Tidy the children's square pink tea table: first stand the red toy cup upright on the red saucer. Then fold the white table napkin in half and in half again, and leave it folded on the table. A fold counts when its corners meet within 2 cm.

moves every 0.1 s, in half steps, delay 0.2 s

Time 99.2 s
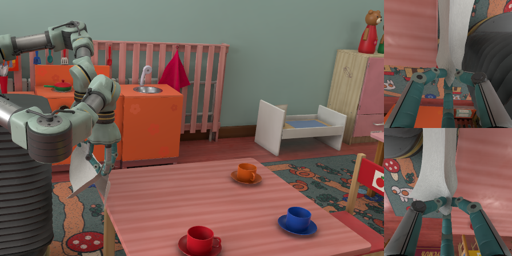C518 R442633533503600496600497494001t500488646i507505646m494500646e424586468 L414633589498600502444501417006t500513646i510495645m492496643e392551650

R488506495m518493489
R496504498
Li486507492
hold
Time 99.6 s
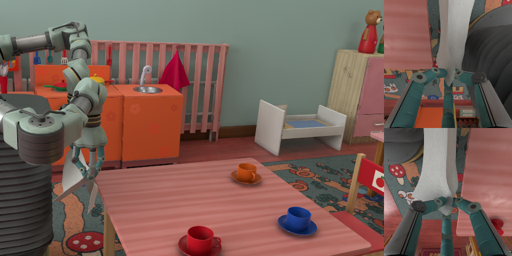C518 R435635531502600496599497489001t500488646i507505646m494500646e422586465 L410635589499600502440501420006t500513646i510495645m492496643e392552650

hold
hold
hold
hold
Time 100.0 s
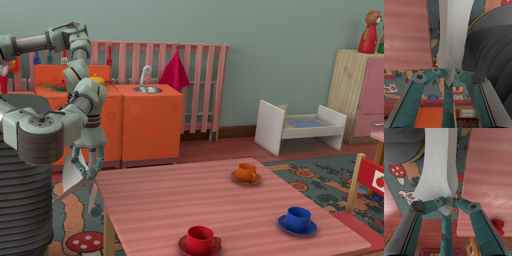C518 R435635530502600496599498489001t500488646i507505646m494500646e422586465 L410635589499600502440501420006t500513646i510495645m492496643e392552650

hold
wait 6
R502526500e498520504 L502528502
R506554502 L506554504
R516584505 L514584507502500500500
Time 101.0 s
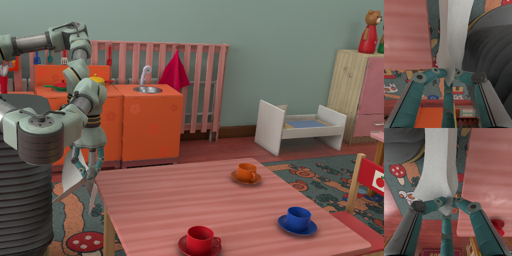C518 R435635530502600496599498489001t500488646i507505646m494500646e422586465 L410635589499600502440501420006t500513646i510495645m492496643e392552650

R527598511 L525596513
R543592518 L541592520
R559578525 L558578527
R574560530 L574560534
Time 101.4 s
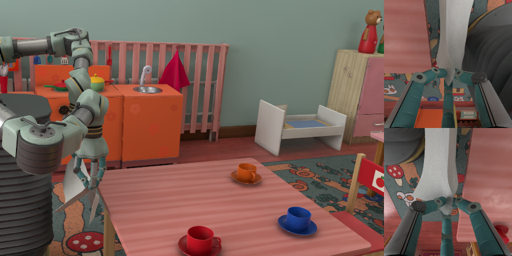C518 R436645531502600496599498488001t500488646i507505646m494500646e421593466 L412645590498600503440501420006t500513646i510495645m492496643e394559649

R582546534 L582546538498500500500
R586536535496500504500e532530568 L586536539496500504500
R586528535494500508500e536524578 L586528537494500508500
R586522535493500516500 L586524537493500510500
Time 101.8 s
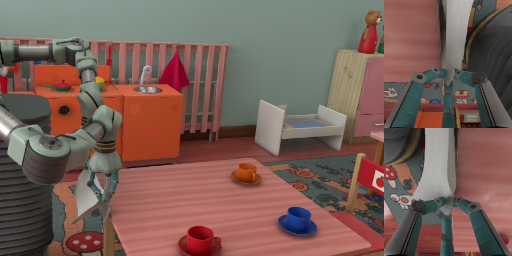C518 R447655536501600496599498488001t500488646i507505646m494500646e423601472 L422656594498600503440501420006t500513646i510495645m492496643e395567649

R584518534491500519500 L584520538491500511500
R584516534489500521500 L582516538488500505500
R584516536489500521500 L582516538488500499500
R584516536489500521500 L580514538488500493500
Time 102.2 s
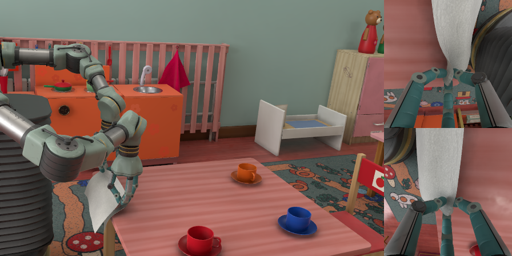C518 R460659541494600492599506488001t500488646i507505646m494500646e429604485 L435660599493600499439495421006t500513646i510495645m492496643e396573647

R580516534489500519500 L580516538487500491500
R572514530491500517500 L572514534490500495500t500488494m511505494
R561510525493500514500 L564512531492502500500
R549508519493500512500i486490490m518493489 L551510525494502502500t500489494m510505494
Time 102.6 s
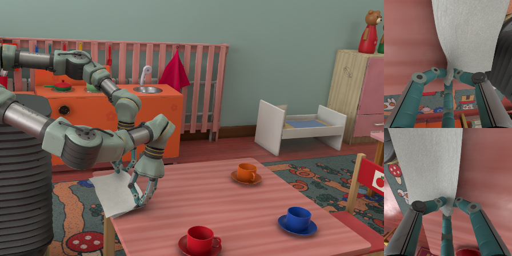C518 R474662547481597487598517488001t500489646i507506646m494500646e435603504 L448662605494600492439490421006t500513646i510495645m492497643e397578645

R531506512t500507496i492494493m511497493 L533506516t500494496i492504495m505502497
Rt500496499i504500498m497505498 L517502509498500500500t500503499i502498499m495496501
R504500502t500489500i512505500m488510500 L504498504t500509501i509494502m488492504
R500498500t500488501i513505501m486511500 Lt500510501i510493502m487492503
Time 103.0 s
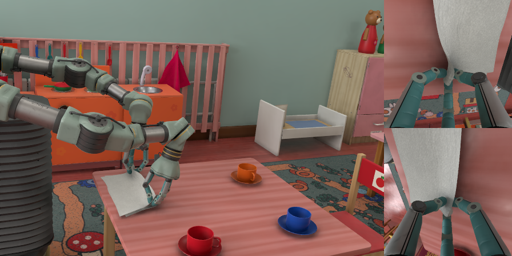C518 R483663550473595483596525487002t500489646i507506646m494501647e438600524 L458663609493599488438486422006t500513646i510495645m493497643e398584637

R498496500i511505501m487509501 L498496500500500500500
Rt500497501i505502501m494504501 Lt500503500m496498501
Li501499500
Rm500499500
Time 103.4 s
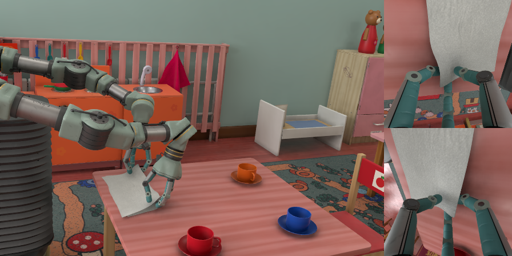C518 R483663551474595483596524487028t500477647i519511646m482511646e438599526 L459663609493599488438486422029t500523646i519489646m481489646e398585636

Rm501499500
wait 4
L494500500
hold
hold
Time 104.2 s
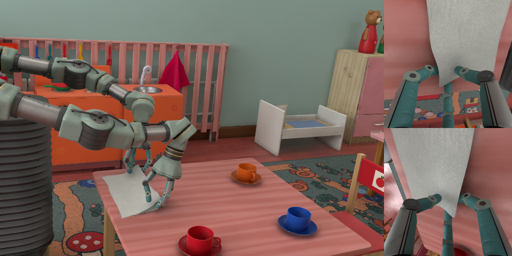C518 R483663551474595483596524487030t500477647i520512647m480511647e438599526 L459663609493599488439486422031t500523646i520488646m480489647e398584635

hold
hold
R505498480t500495500i504502500m496503500 L489498519t500504500i504498500m496497500
R514494461t500497500i503502500m497502500 L482496535
R519484445500498500500t500489500i509506500m490506500 L473492554t500504500
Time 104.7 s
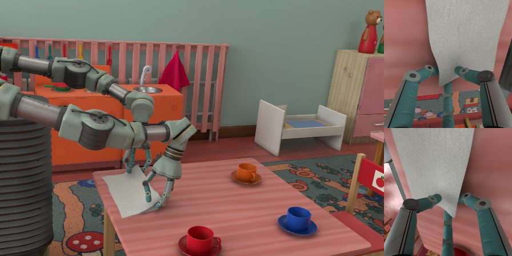C518 R483663551474595483596524487031t500476647i520512647m480511647e438599526 L458663609493599488438486422031t500524646i520488646m480489647e398584636

R519472447500492500500t500483499i515509500m484509500 L465488556498500498500
R512450461500480500500t500480499i517510500m482510500 L456480546488498493500
R505430482500468500500 L450474533477498485500
R494422504500458500500 L443466519469496480500
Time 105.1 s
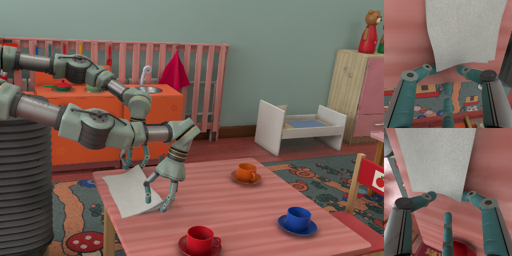C518 R487660543474595482596525489058t500462647i532518647m468518647e438598523 L455661617493599488438486422040t500528646i524486646m476486647e396581645

R485426521502454500500t500498500 L438458509465496478500
R482444529504454498500 L436454505463496476500
R480462533508454498500 L436454501463496476500
R480478535510454497500 L436454501463496476500
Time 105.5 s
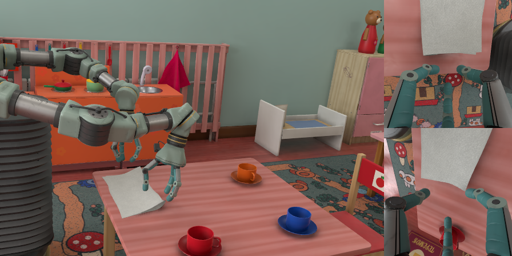C518 R486648543479595477596524510079t500452646i541524647m459524647e439593518 L446656620504596472438480424040t500528646i524486646m476486647e387578667

R478486539512452497500 L436456501463496478500
R476490541512452497500 L444460503467498480500
R474492543512454497500 L452468503473498483500
R474492545512454497500 L470478502483498489500
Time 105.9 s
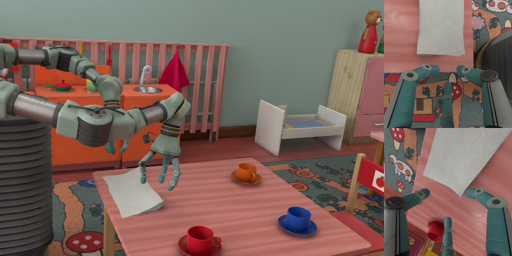C518 R484644549486597478591521536079t500452646i541524647m459524647e439593515 L437648619517587454437474427040t500528646i524486646m476486647e373580685

R477494547512454497500e500500502
R477494547514454497500e502494500 L494498498496500498500
R477496547512454497500
R474494545514454497500
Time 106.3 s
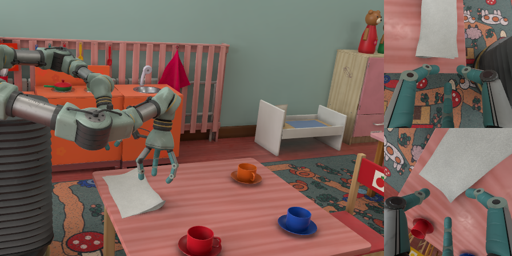C518 R480643556493598481579517559079t500452646i541524647m459524647e439595514 L432644620523581446436471429040t500528646i524486646m476486647e364582693

R474496545512452497500
R474496545512452497500
R475496547512454497500
R475494547512454497500
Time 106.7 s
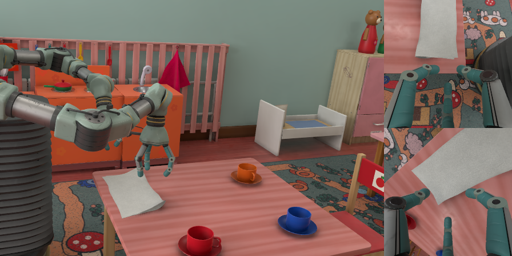C518 R477642564499599487561511579079t500452646i541524647m459524647e439595513 L432644619523581445436470429040t500528646i524486646m476486647e364583693

R477494547512454497500
R476494545512452497500e493526520
R476494545512454497500e493524520
R478496541512458497500e493524520
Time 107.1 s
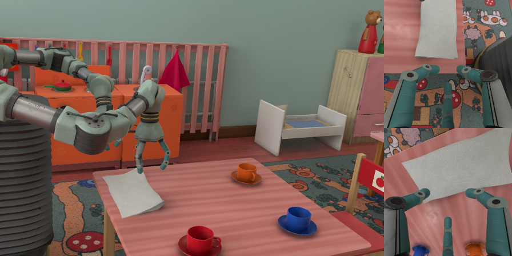C518 R473641572502600494538505592079t500452646i541524647m459524647e438598515 L432644619522581445436470429040t500528646i524486646m476486647e364583693

R480496535510464497500
R487498523508474498500
R493500512
hold
